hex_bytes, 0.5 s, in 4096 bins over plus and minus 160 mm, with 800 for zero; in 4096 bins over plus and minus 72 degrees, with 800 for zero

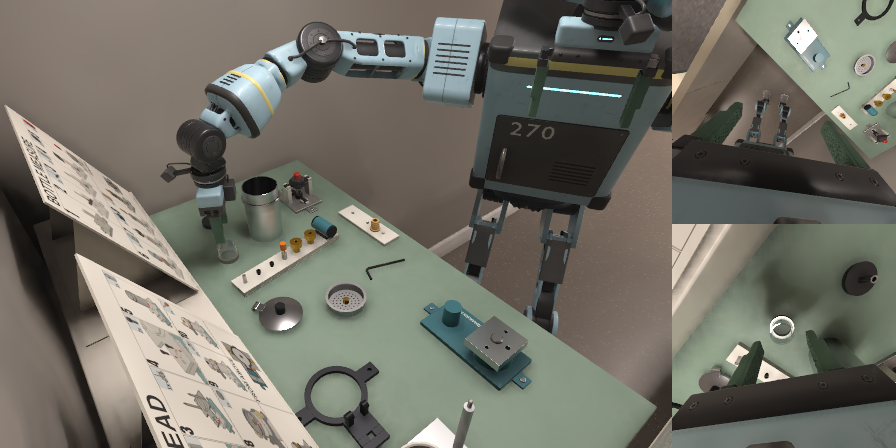R -266 583 759, 0 100 0, -13 0 99, 60. L 343 266 602, 0 100 0, -93 0 37, 110. Camera 666, -2 61 80, 100 3 0

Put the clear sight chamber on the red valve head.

7DD7CB8AF80180079D749800800800800800800000
